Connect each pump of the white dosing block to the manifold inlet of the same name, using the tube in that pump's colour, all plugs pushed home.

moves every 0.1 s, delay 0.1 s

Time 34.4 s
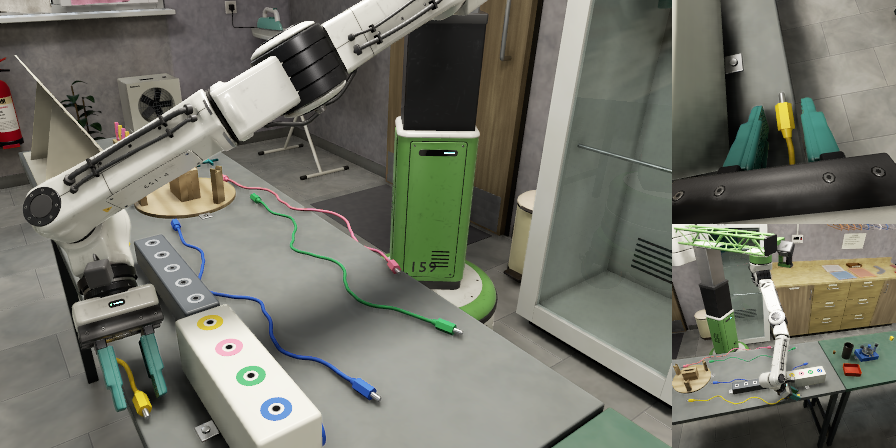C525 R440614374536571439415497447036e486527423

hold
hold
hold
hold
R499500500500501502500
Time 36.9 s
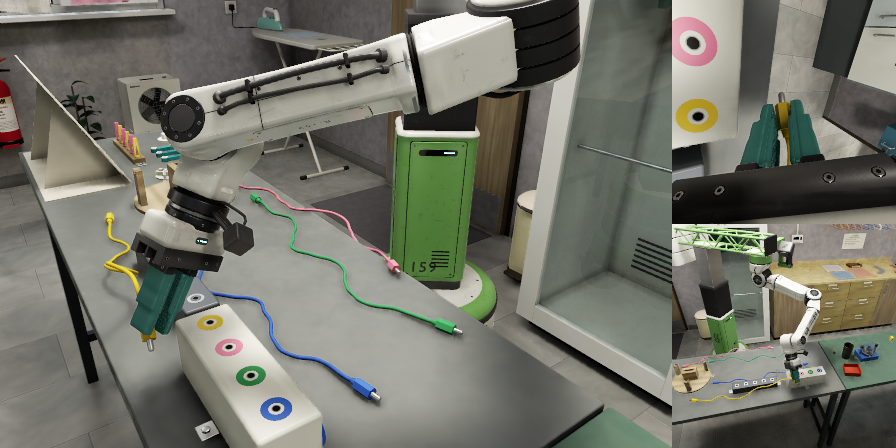C525 R445591379461585464455448427015e544512388

R510494508508491512500
R511494508508490511500
R510494508508489511500e526514505
R510494508508488511500
R510494508508488511500
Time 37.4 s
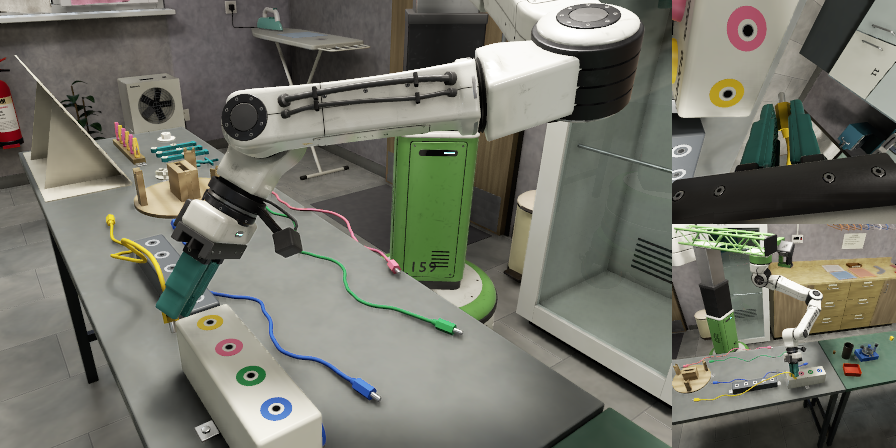C525 R450588383449580468481453414015e560520390

R510494508508488511500
R510494508508487510500
R510494508509487509500
R510494508509487509500
R511496509509486509500
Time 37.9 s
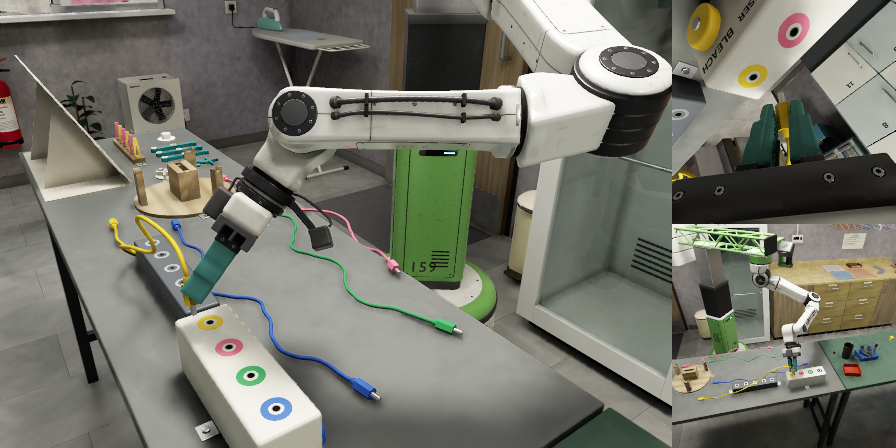C525 R456585388442574467510466406015e572531396

R510499509509485509500
R505504505509485508500e508525517
R501509501509485507500e502525516
R499511500509485507500e499525517
R499509500509486507500
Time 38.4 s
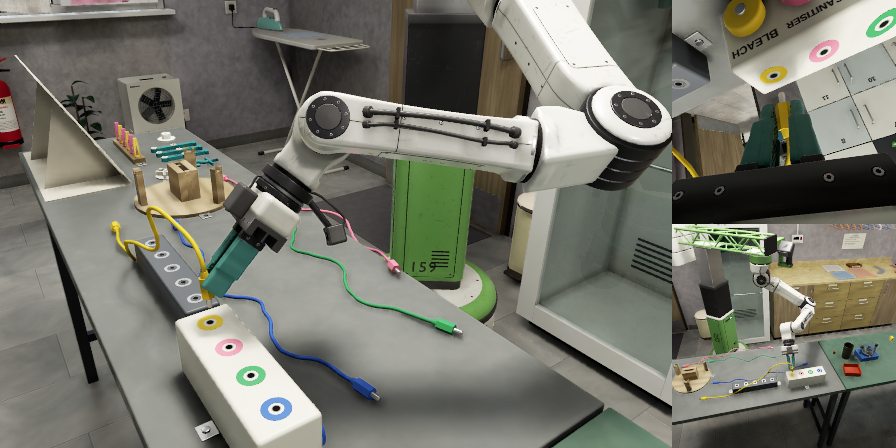C525 R459586390440571463539486409015e578544405

R499506500507489505500
R499504500505493503500
R499501500502496502500
hold
R500499500500500500500
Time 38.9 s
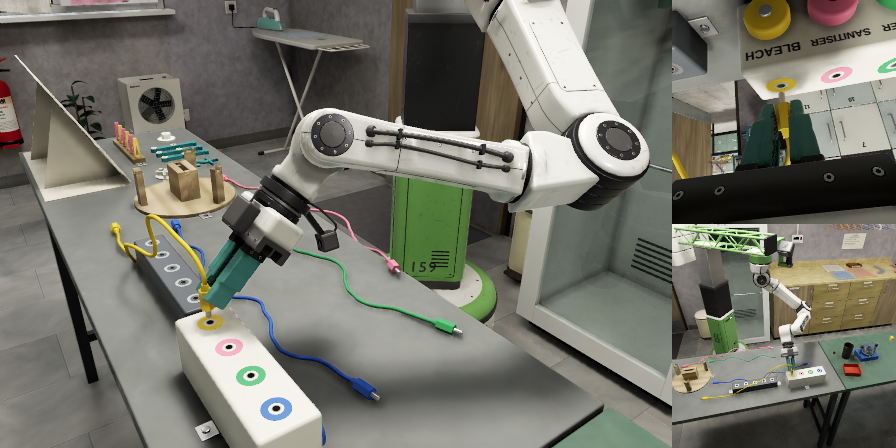C525 R459589390441570461555500417015e577553411

hold
hold
R500503500
R501505500
R501507500
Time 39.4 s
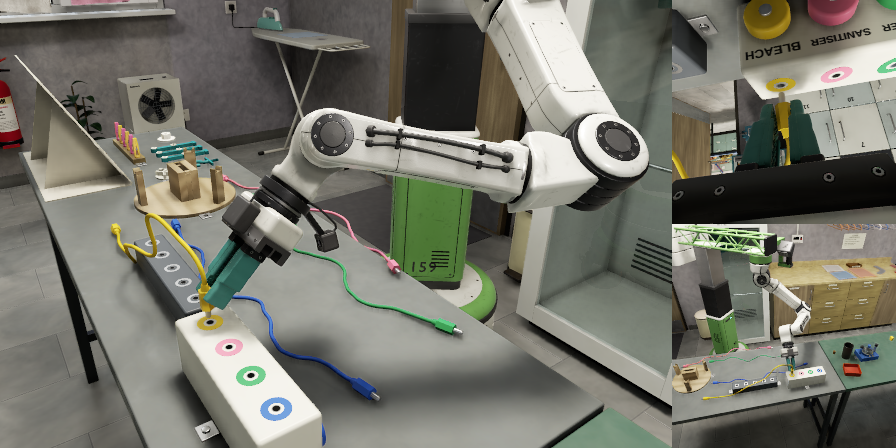C525 R459589390441571461555500417015e577553411

R501508499
R500510499
R500511500
R500510500501500499500
hold
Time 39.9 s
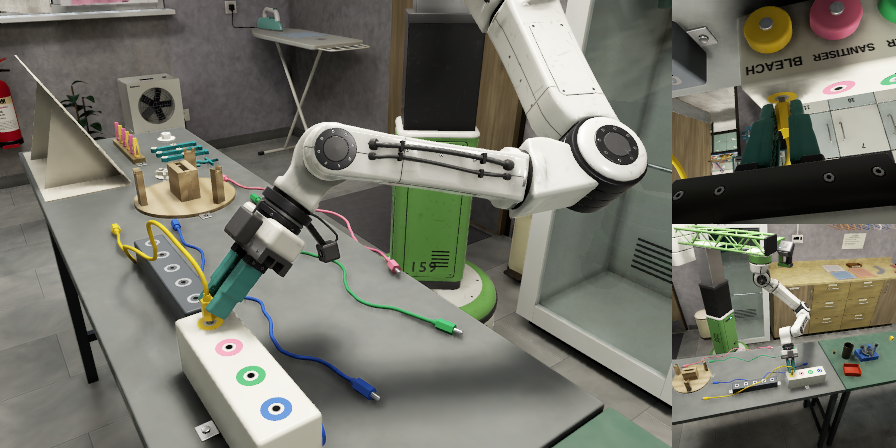C525 R459593390440570460555500417015e578554413

hold
R500511500
R500514499502500497500
R499517499502500496500
R499519499503500495500
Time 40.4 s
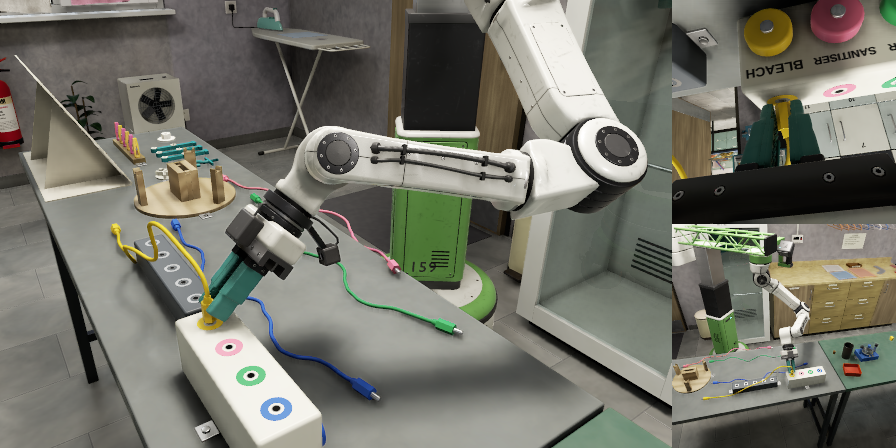C525 R459593390440569461555501416015e578555413

R499516499
hold
R500511499501499498500
R500505500500499500500
R500501500500500500500
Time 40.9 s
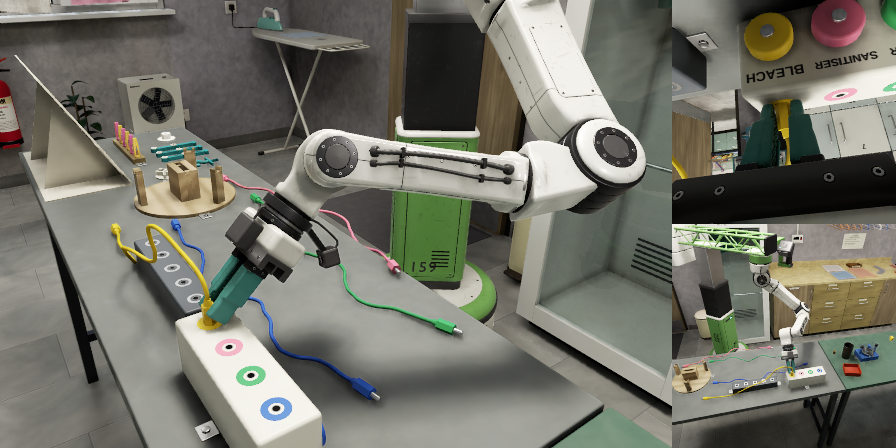C525 R459594390440569460555500417015e578555413

R500498500500500500500
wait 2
R500499500499500501519
R500500500
hold
R500500500500500500500
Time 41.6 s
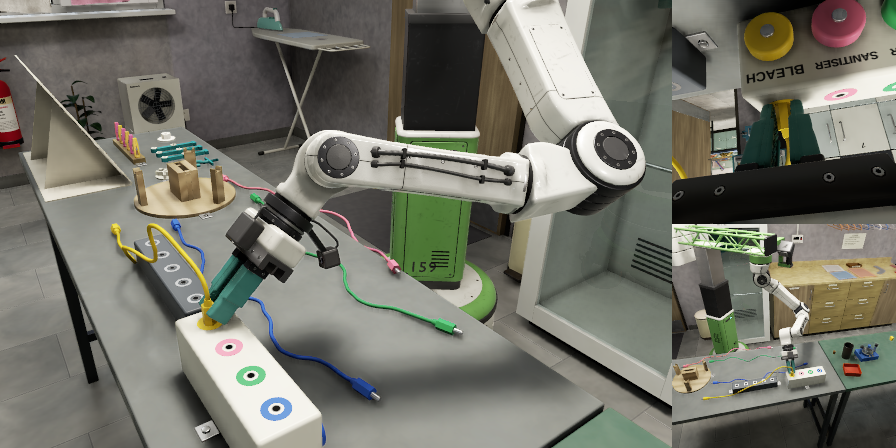C525 R459594390440569460555500417019e578556414

R500500501
hold
hold
hold
R504495503502499499500e501497497
R509489507505497499500e503496497
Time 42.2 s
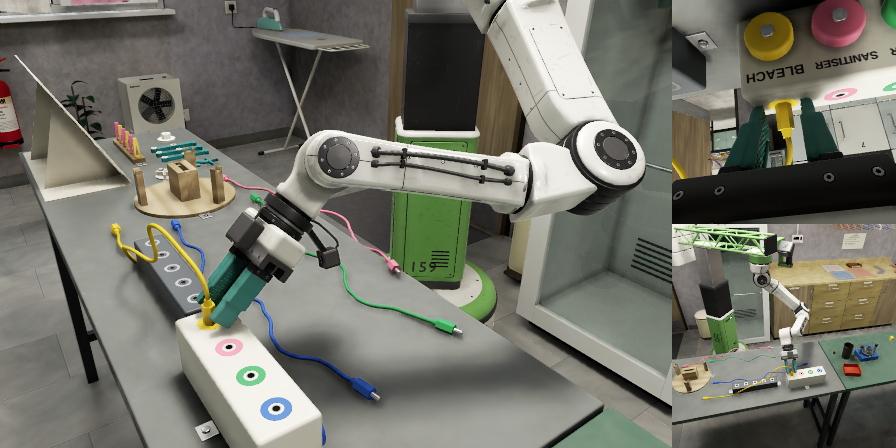C525 R459594390440569460555500417034e578556414

R514479514509494498500e504496498
R515473523512491497500e499497497
R503475532514490496500
R487482538516490496500
R476489541516490496500
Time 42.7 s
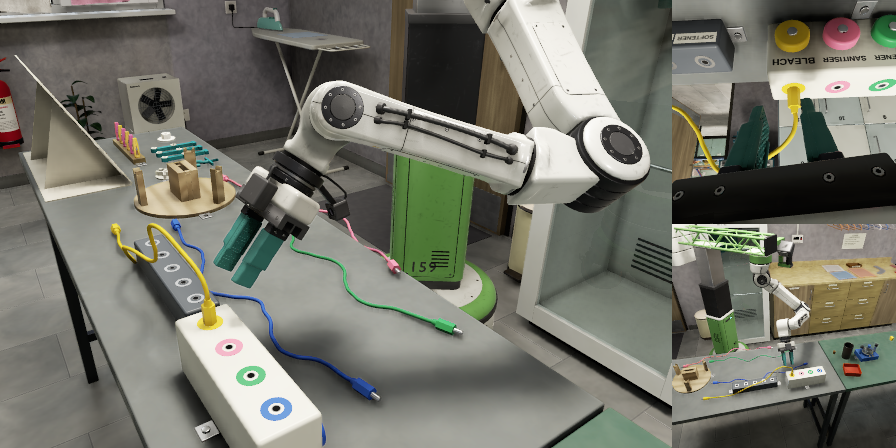C525 R464584400447578466565511425034e577555412

R473493541515490496500e446507497
R472495540515490496500e446504499
R471497539515489496500e448503502
R470498539515489496500
R470499539516490496500
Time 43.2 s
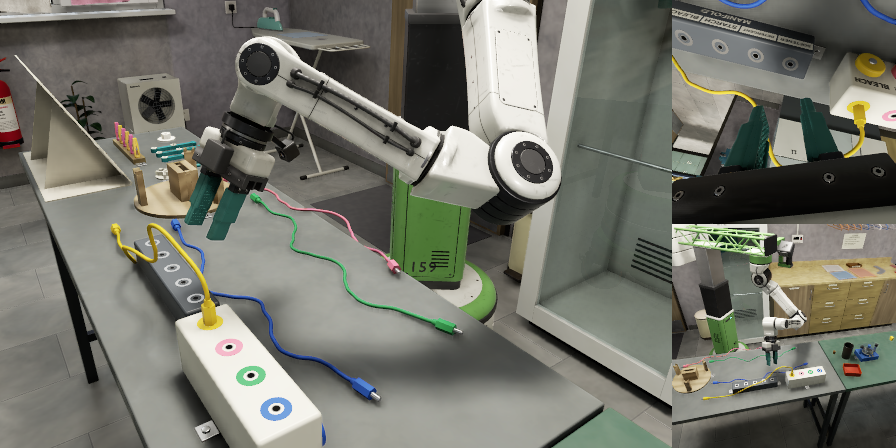C525 R449580423460590483580526446034e544558412

R470500538516490497500
R469501538515490497500
R469502538515490496500
R469503537515490496500e463497514
R469504537515490497500e467497515
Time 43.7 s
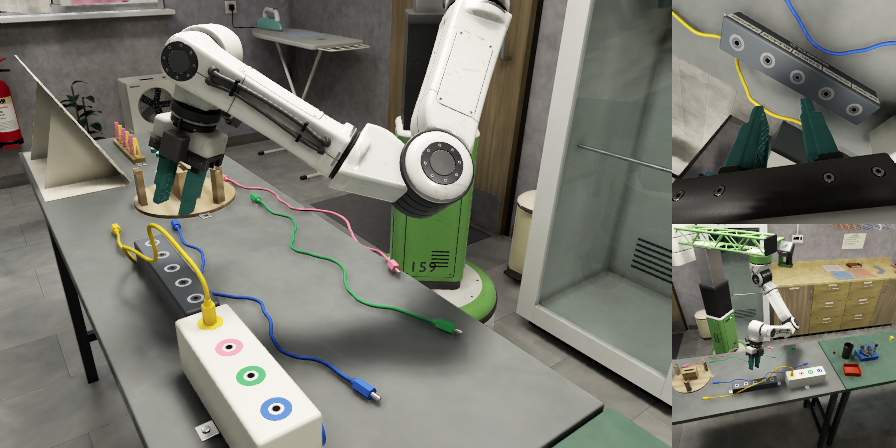C525 R434580442468595501590531468034e525559419

R469505537515490497500e470499517
R469506537515490497500e471500519
R469506536515490497500e473499519
R469507535515490497500
R468509535515490497500
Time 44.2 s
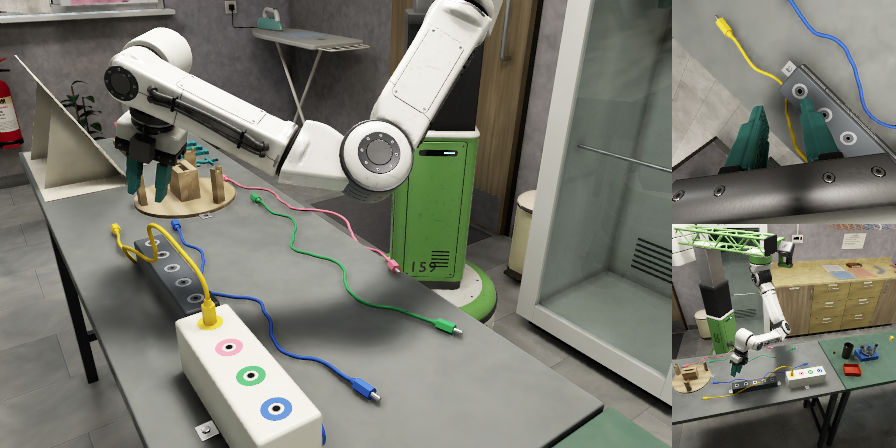C525 R418583462473594522596529495034e508558428

R468511535515489497500
R468512535515489497500
R469515534516490497500
R469517532516490497500
R470520529515489497500
